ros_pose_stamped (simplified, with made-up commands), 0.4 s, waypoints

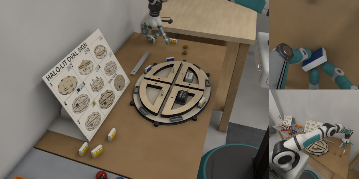R 685 -389 32, 5 -6 -100, 74 67 0, 27, tips 0 -22 147, 112 -36 129, 13 17 147, -13 17 146, -112 -36 129. Base. Camera 380 1117 786, 22 -77 -60, -96 -27 -1
pose: {position: {x: 0.6848, y: -0.3895, z: 0.0316}, orientation: {x: 0.405, y: 0.914, z: -0.015, w: 0.034}}
gripper: {position: 0.0270}
thumb: {thumb_x: 0.0000, thumb_y: -0.0215, thumb_z: 0.1466}
index: {index_x: 0.1124, index_y: -0.0362, index_z: 0.1294}
middle: {middle_x: 0.0126, middle_y: 0.0175, middle_z: 0.1468}
ring: {ring_x: -0.0126, ring_y: 0.0174, ring_z: 0.1464}
little: {little_x: -0.1124, little_y: -0.0365, little_z: 0.1293}
base: {forward: 0.0000, left: 0.0000, turn_left: 0.000}

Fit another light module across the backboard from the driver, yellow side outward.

pose: {position: {x: 0.6846, y: -0.3899, z: 0.0315}, orientation: {x: 0.405, y: 0.914, z: -0.015, w: 0.035}}
gripper: {position: 0.0129}
thumb: {thumb_x: 0.0000, thumb_y: -0.0105, thumb_z: 0.1466}
index: {index_x: 0.1125, index_y: -0.0362, index_z: 0.1294}
middle: {middle_x: 0.0086, middle_y: 0.0115, middle_z: 0.1468}
ring: {ring_x: -0.0086, ring_y: 0.0114, ring_z: 0.1464}
little: {little_x: -0.1120, little_y: -0.0365, little_z: 0.1295}
base: {forward: -0.0004, left: -0.0001, turn_left: 0.000}
